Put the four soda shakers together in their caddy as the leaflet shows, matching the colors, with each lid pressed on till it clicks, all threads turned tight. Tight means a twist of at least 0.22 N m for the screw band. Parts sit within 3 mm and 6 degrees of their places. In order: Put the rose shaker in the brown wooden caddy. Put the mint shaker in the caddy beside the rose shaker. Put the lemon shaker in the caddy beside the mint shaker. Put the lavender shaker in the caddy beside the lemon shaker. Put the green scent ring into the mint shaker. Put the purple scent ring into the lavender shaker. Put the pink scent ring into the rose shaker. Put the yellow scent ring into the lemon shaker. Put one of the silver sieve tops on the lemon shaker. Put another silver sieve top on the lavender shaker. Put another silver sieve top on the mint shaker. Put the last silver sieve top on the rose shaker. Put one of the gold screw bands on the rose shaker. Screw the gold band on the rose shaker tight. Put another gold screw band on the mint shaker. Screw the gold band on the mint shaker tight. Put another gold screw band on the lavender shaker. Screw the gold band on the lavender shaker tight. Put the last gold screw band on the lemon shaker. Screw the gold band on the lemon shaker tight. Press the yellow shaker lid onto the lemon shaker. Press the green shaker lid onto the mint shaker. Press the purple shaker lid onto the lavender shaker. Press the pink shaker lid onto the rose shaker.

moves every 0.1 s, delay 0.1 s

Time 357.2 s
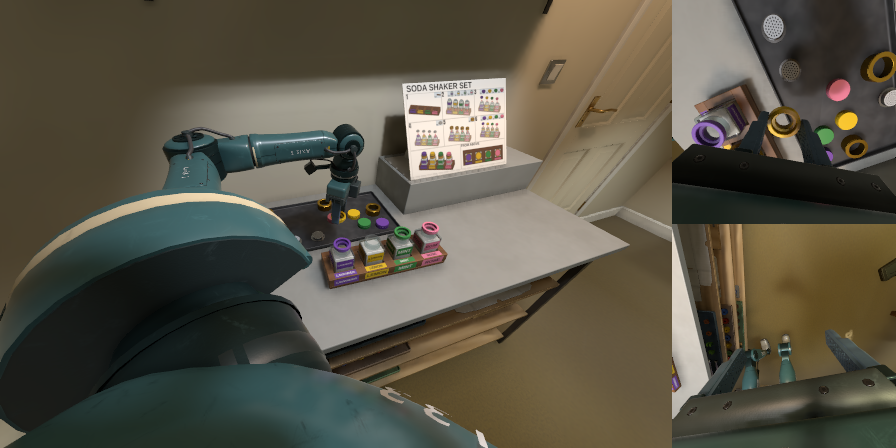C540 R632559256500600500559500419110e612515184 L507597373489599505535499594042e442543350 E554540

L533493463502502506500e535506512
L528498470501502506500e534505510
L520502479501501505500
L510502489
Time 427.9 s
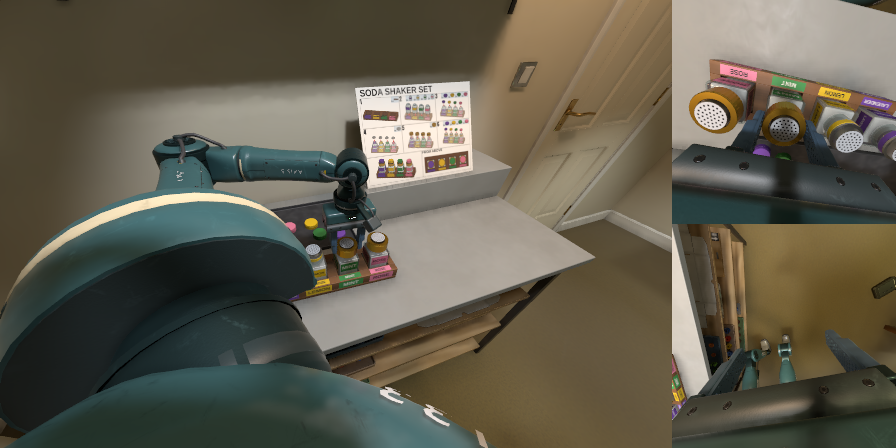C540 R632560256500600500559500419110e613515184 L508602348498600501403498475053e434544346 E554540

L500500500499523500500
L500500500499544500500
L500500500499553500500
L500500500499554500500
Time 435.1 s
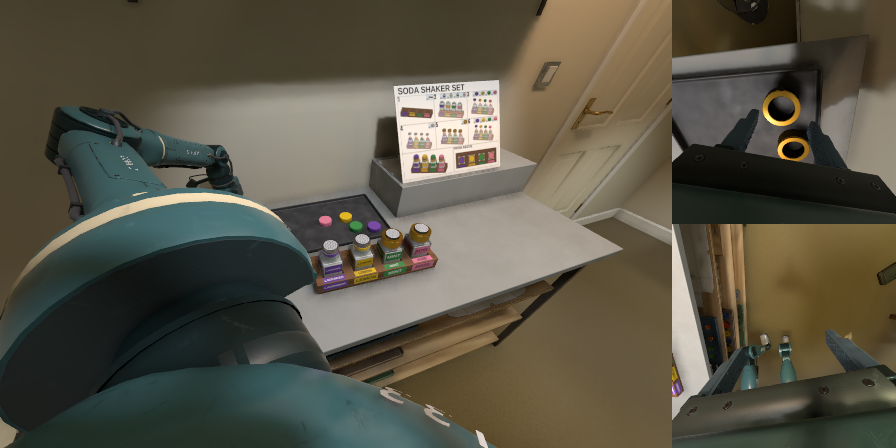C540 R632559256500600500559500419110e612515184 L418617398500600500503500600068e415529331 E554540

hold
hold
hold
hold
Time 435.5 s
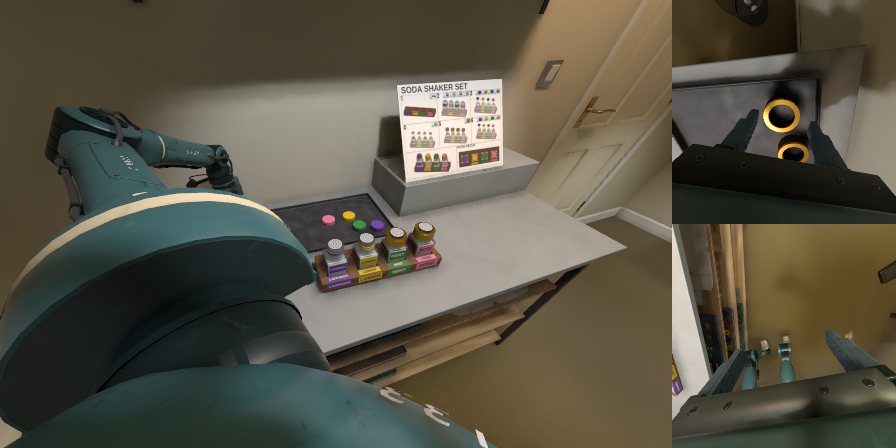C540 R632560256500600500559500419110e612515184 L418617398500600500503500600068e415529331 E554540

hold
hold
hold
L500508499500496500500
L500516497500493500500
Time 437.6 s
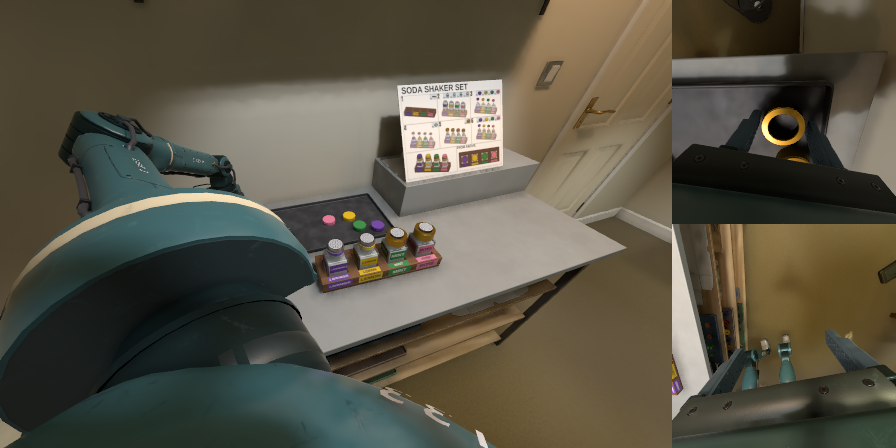C540 R632559256500600500559500419110e612515184 L418624398500600500496500600054e417531333 E554540

hold
hold
L500495499500500500490
L500485499
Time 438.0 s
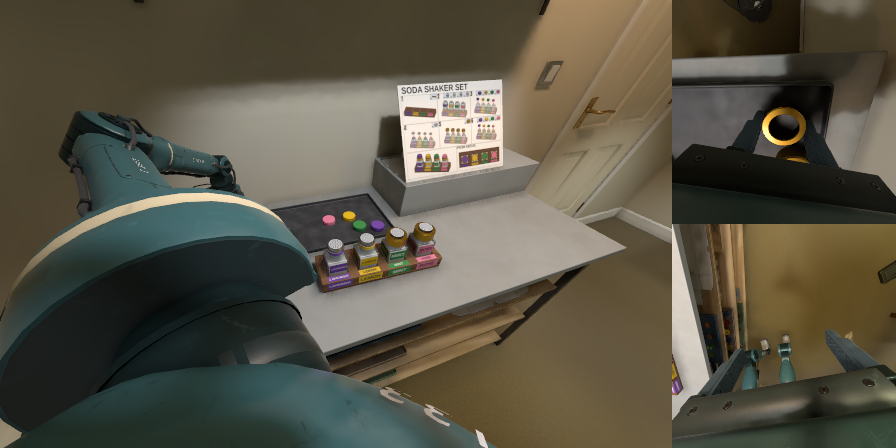C540 R632559256500600500559500419110e613515184 L418623397500600500496500600053e417531332 E554540

L506475496499493500500
L518469489499482500500
L531470482499471500500
L542475475499463499500
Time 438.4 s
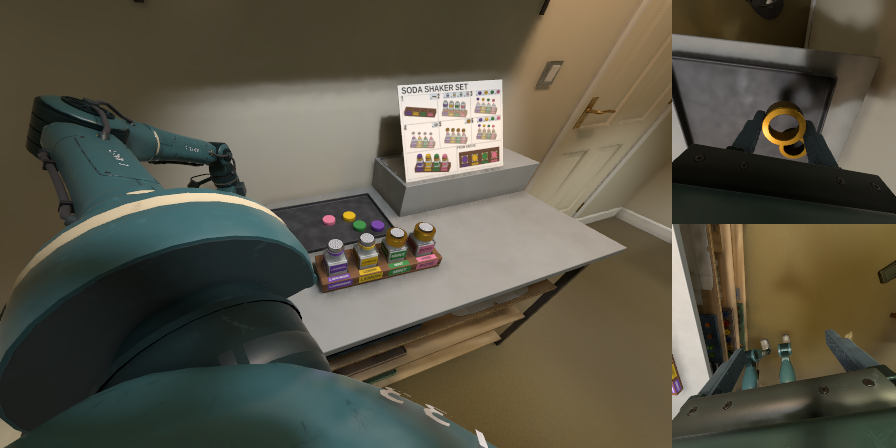C540 R632559256500600500559500419110e613515184 L426611393500600500471500596053e414523327 E554540

L549480472499459499500e496480487
L551483471499458500500e499484491
L552484470499457500500
L551484470499457499500
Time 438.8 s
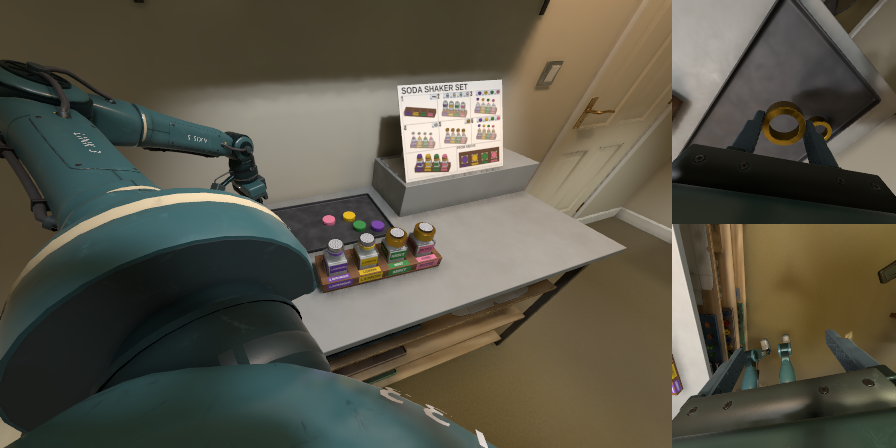C540 R632559256500600500559500419110e612515184 L448603380499600501420499560053e413514323 E554540

L552484471499457499500
L551484471498457499500
L552485471498457499500e508499509
L552485470499457500500e509504513
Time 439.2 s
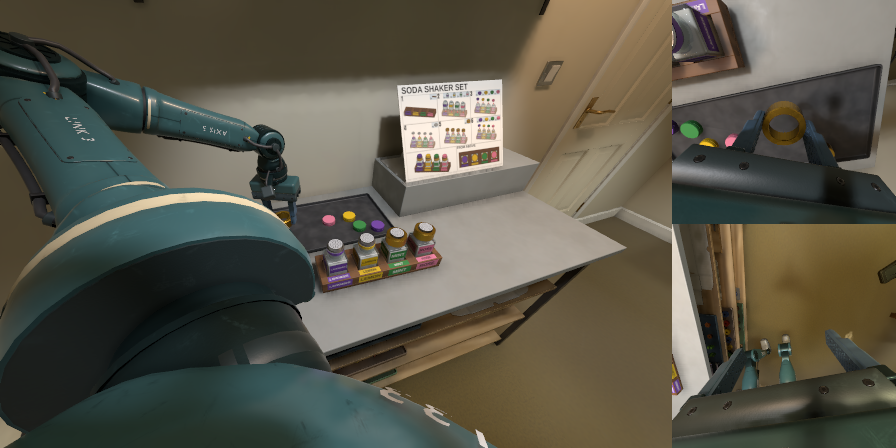C540 R632559256500600500559500419110e612515184 L471596367500600500400500499053e417510325 E554540

L552487470499458500500
L551490471498458500500
L547493473498461500500
L543496475499465500500
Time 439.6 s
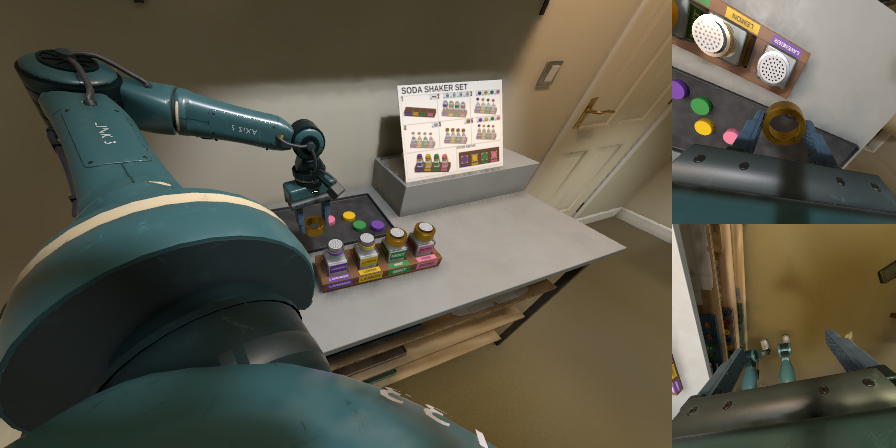C540 R632559256500600500559500419110e612515184 L493591354499600500419499441053e423518334 E554540

L539498478499467500500
L532501482499467500500
L524505486500466500500
L515505491500476500500
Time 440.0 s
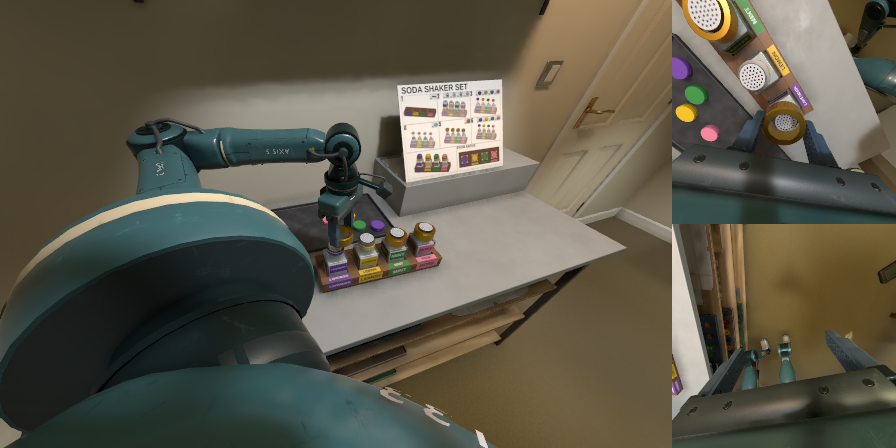C540 R632559256500600500559500419110e612515184 L507592346500600500459500409053e432545345 E554540

L507502496500490500500
hold
hold
L493501503501500506500
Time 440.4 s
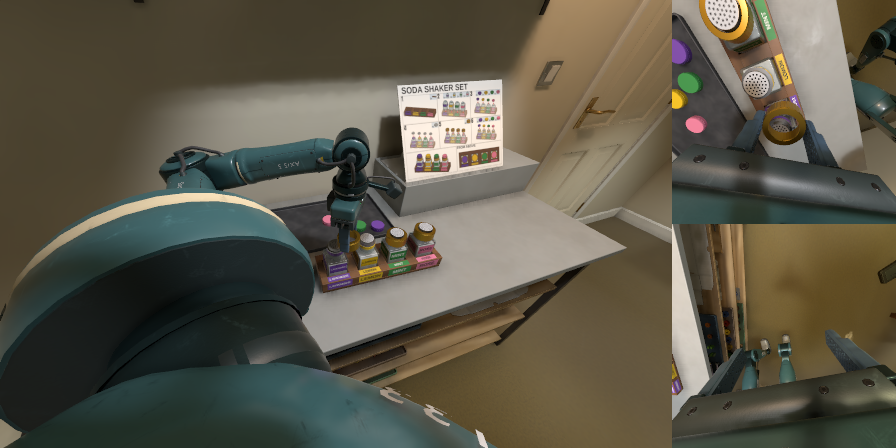C540 R632559256500600500559500419110e613515184 L508592345500600500467500405053e435551346 E554540

L488503505503500511500
L488504504505500513500e515511505
L490504503505500513500e515506506
L493503503504501512500e515502506
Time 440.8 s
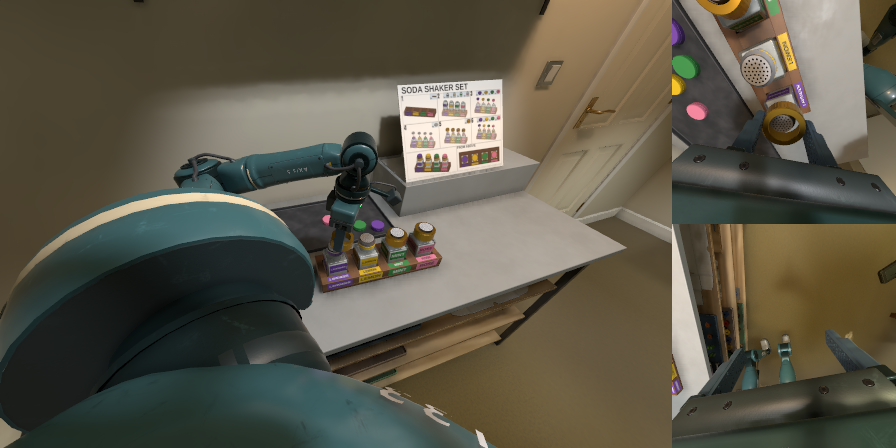C540 R632559256500600500559500419110e612515184 L503593347482598506468500405053e440555348 E554540

L496504502503501511500e514491508
L497505501503500508500e509489506
L497506501e501495501
L496506501e496496499
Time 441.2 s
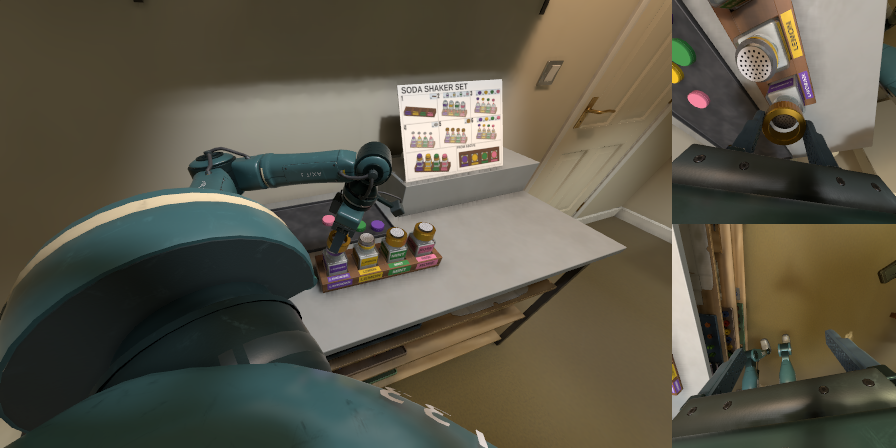C540 R632560256500600500559500419110e612515184 L502596347471595510468500405053e444553350 E554540

L495503501
L497501501499500498500
L498503501499500497500
L498505501497500493500
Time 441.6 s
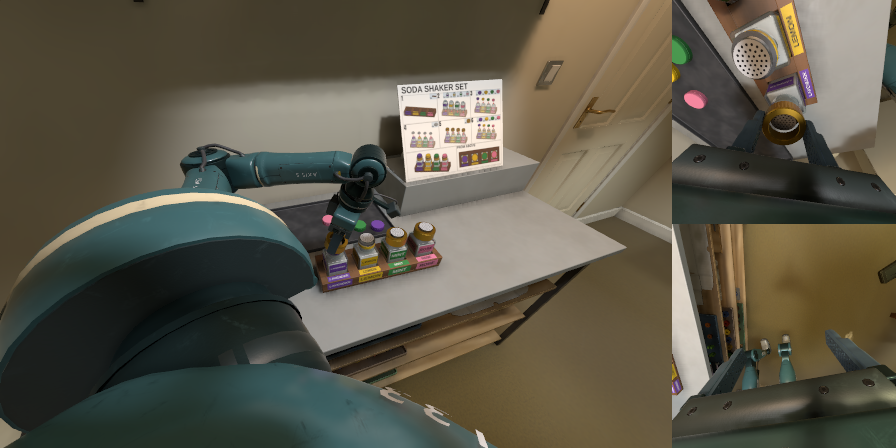C540 R632559256500600500559500419110e612515184 L501597348474596509467499405053e441550349 E554540

L499504501496500487500
L499503501495499484500
L499503500495499483500
L499503501495500483500
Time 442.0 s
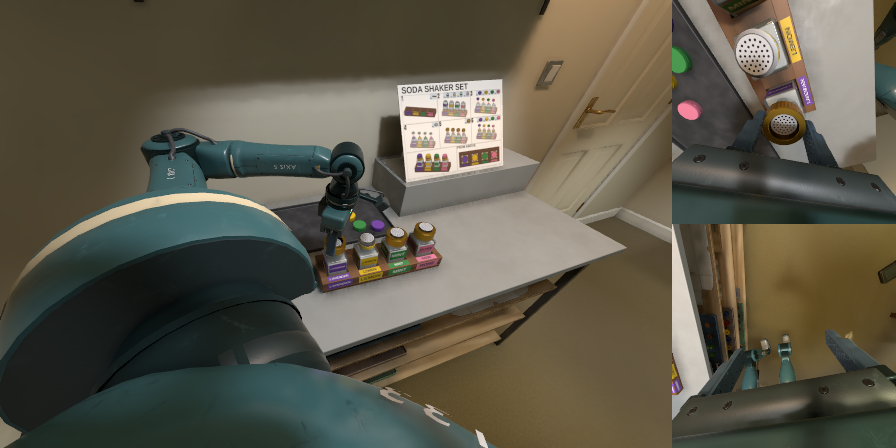C540 R632559256500600500559500419110e612515184 L500599348495600501468499405053e428538343 E554540

L499502501495500484500
L500501501496500489500
L503500500499500495500
L504501500501500500500
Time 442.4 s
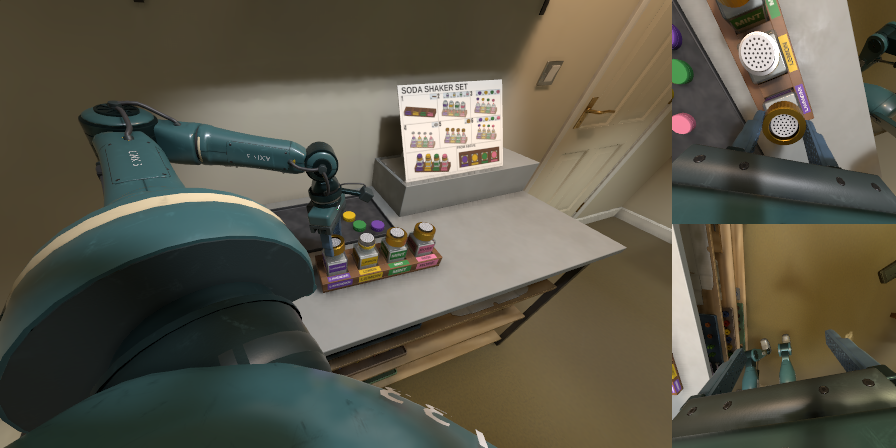C540 R632559256500600500559500419110e613515184 L500599348511599496467499406053e422529337 E554540

L503502500501500503500
L502503500502500505500
L502503499503500507500
L501503500503500507500
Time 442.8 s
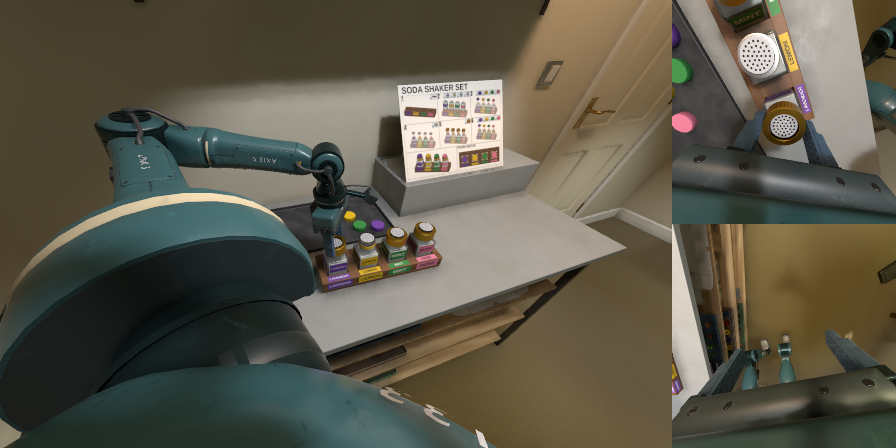C540 R632559256500600500559500419110e613515184 L501600348503600499467500406053e426534340 E554540

L500504500502500506500
hold
hold
L499503500
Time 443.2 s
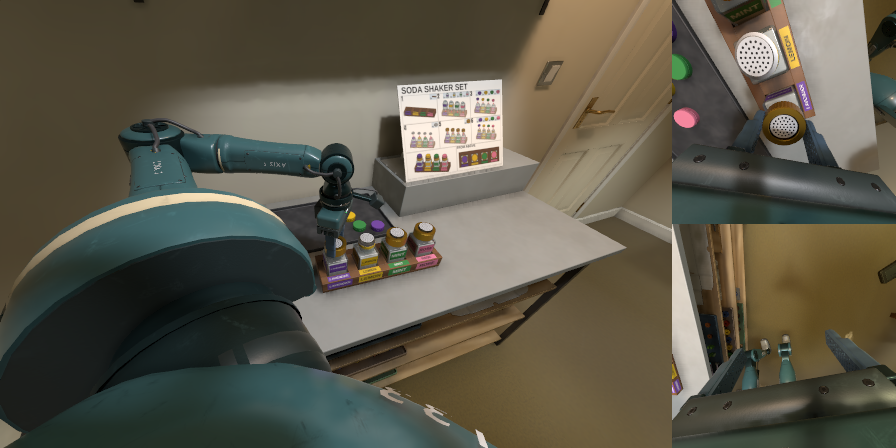C540 R632559256500600500559500419110e613515184 L501600348498600500467500406053e428537342 E554540

L499500500503500499500
L498498499506500498500
L498497498508500497500
L499498498508500497500
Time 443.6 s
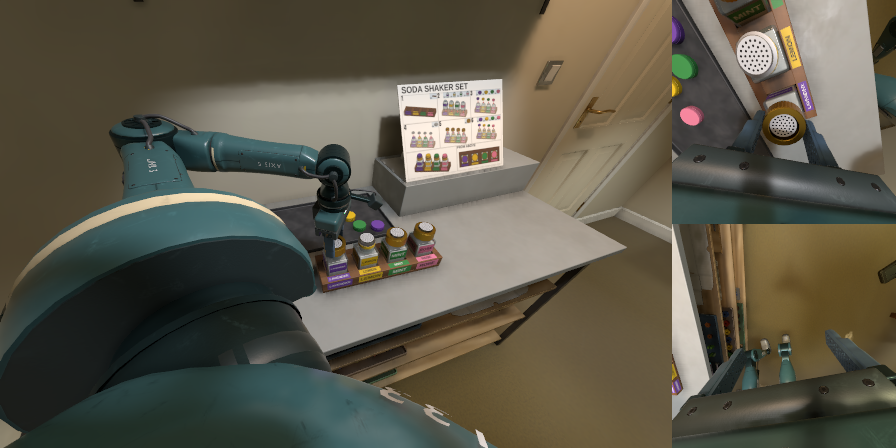C540 R632559256500600500559500419110e612515184 L500599347501600508467508406053e425534340 E554540

L500501499506500498500
L500502500
L500501502
L501501504
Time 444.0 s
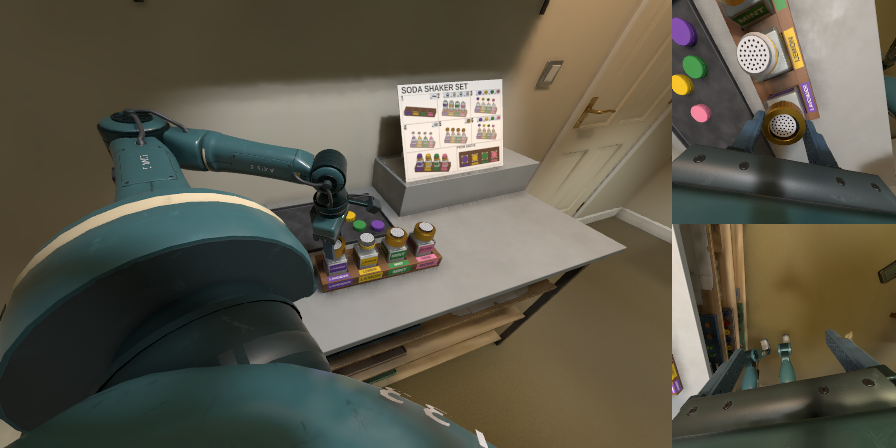C540 R632559256500600500559500419110e612515184 L500599347503599513467513406053e425532340 E554540

L501501504499500500500
L501502504498499501500
L501503504495499502500
L501504503493500503500
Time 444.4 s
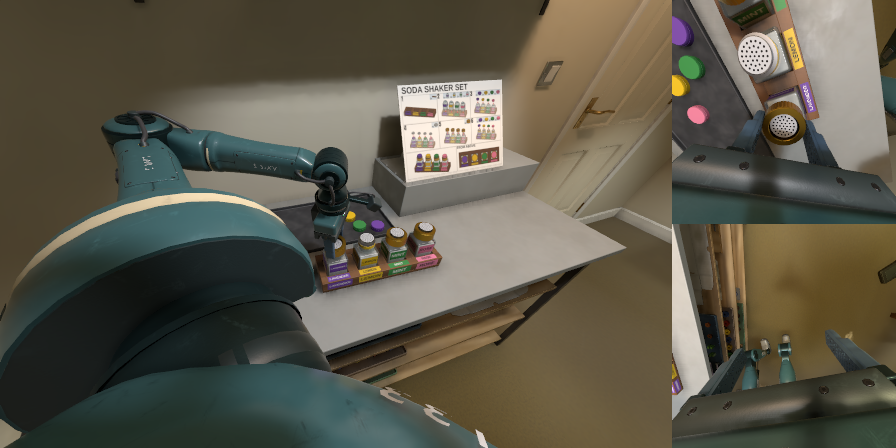C540 R632559256500600500559500419110e613515184 L501600348501600508468508406053e426534341 E554540

L500502501494500502500
L500501499496500501500
L500501499498500501500
hold
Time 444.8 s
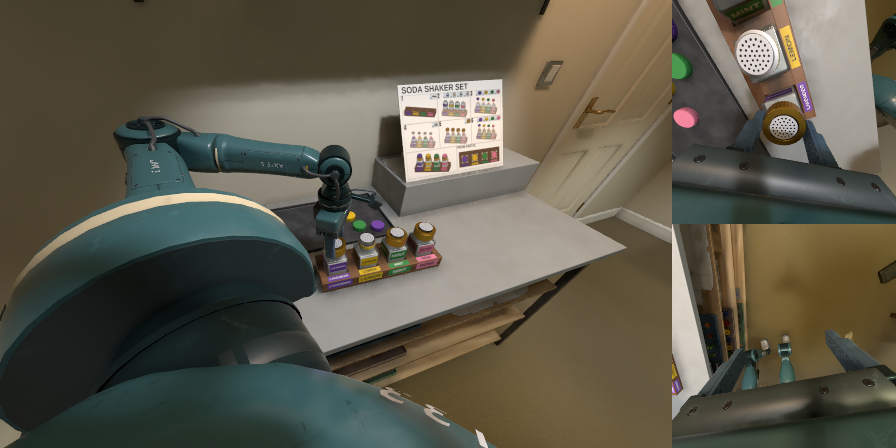C540 R632559256500600500559500419110e612515184 L500601348499600500468500405053e427536342 E554540

L500500501500500500500
hold
hold
L500500501500524500500
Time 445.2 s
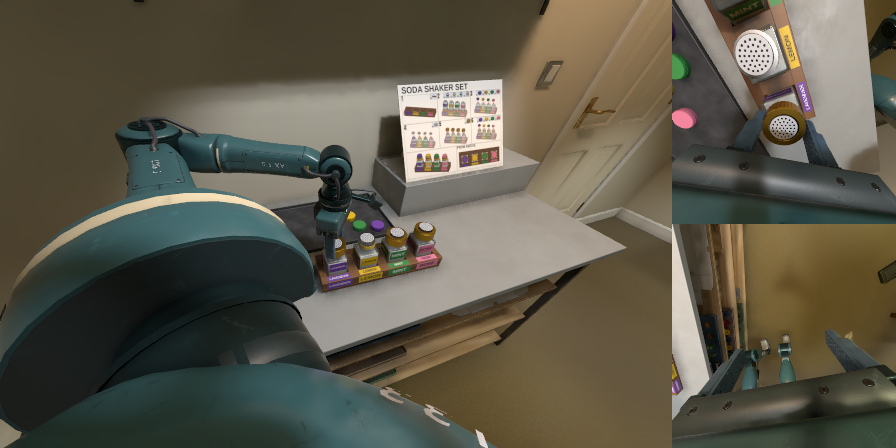C540 R632559256500600500559500419110e612515184 L500601348499600500468500405053e427536342 E554540

L500500501500547500500
L500500500500554500500
L500500500500555500500
L500500500499556500500
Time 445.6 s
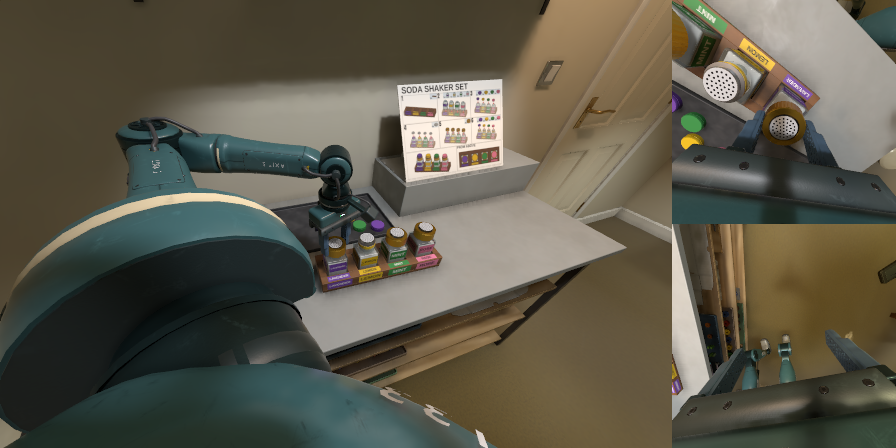C540 R632559256500600500559500419110e612515184 L501601348499600500411499455053e427536342 E554540

L500500500499555501500
L500501500500555501500
L500501500499555500500
L500501500499555500500
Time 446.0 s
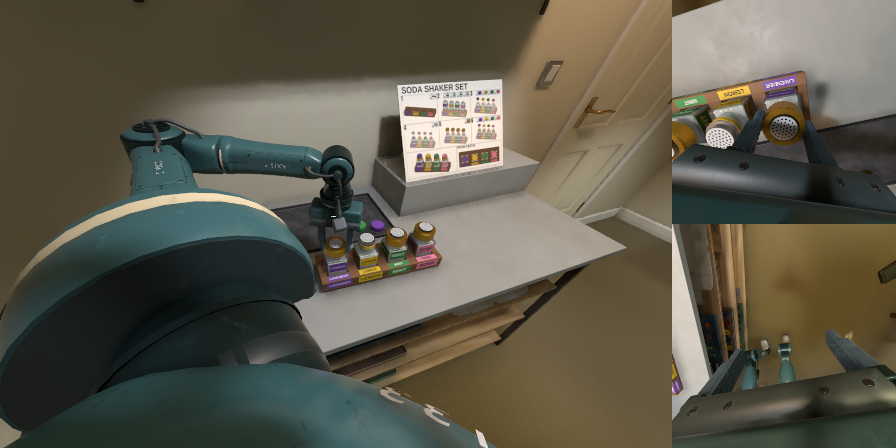C540 R632559256500600500559500419110e612515184 L501601348498600500407498537053e428537342 E554540

L500501500499555501500
L500501500499555501500
L499501500499556500500
L499501500500555500500
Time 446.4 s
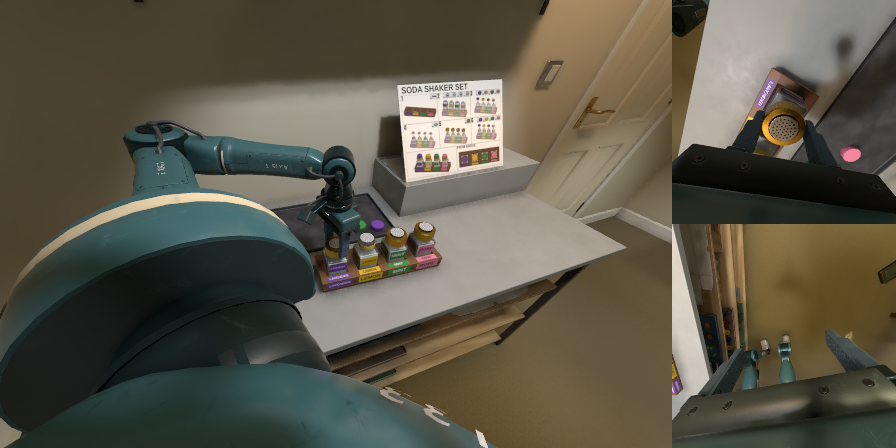C540 R632559256500600500559500419110e612515184 L501601348497600500467499594053e428537343 E554540

L499501500500555500500
L499501500499555501500
L500501500500556501500
L500500500500555500500
